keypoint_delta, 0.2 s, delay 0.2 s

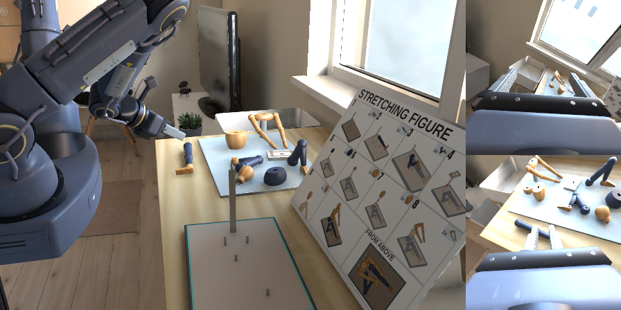R -155 357 1037, 63 56 54, 62 6 -78, 22. L -347 198 1282, 92 9 38, 39 -33 -86, 110. Base. Camera 462, -1 38 93, 100 2 0

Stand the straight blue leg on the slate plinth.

R475499497551480464531480453 L500500500500500500500500500 B500500500
